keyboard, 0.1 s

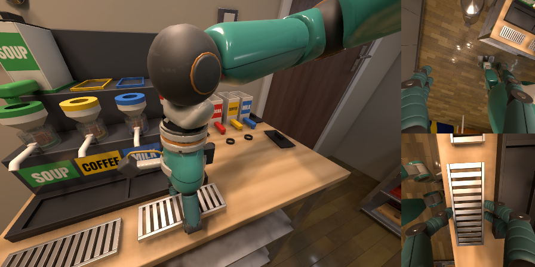R -34 249 145, -8 100 -1, -35 -2 94, 52, tips 0 -35 145, 12 35 146, -12 35 146. L -364 -76 -174, 0 100 0, 79 0 61, 126, tips 0 75 145, 12 -74 147, -12 -74 147. Base. Head -38 31. Camera 286, 0 52 85, 100 0 0

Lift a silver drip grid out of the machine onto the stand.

R> f2 x14
